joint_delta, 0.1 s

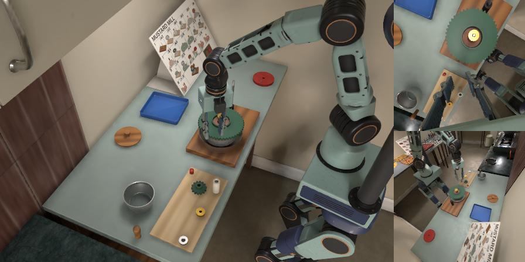R joints -48 17 -34 116 12 49 47, 423 124 183, 1 -1 -100, -64 -77 0, 40. Torso joints 373. Base. Camera 12 888 1070, 37 -59 -72, -85 -53 0

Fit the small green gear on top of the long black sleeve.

R483541539493526469499500 B500500500
